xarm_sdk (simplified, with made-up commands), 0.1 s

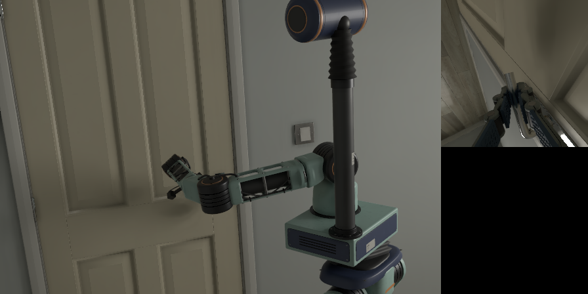R 583 -48 909, 9 -68 -73, 89 -27 36, 13. Camera -800 1401 1656, 65 -72 -25, -75 -66 -7
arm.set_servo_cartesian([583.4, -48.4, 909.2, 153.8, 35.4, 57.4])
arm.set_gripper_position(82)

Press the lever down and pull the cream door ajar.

arm.set_servo_cartesian([563.6, -33.6, 908.2, 154.8, 34.8, 56.4])
arm.set_gripper_position(0)
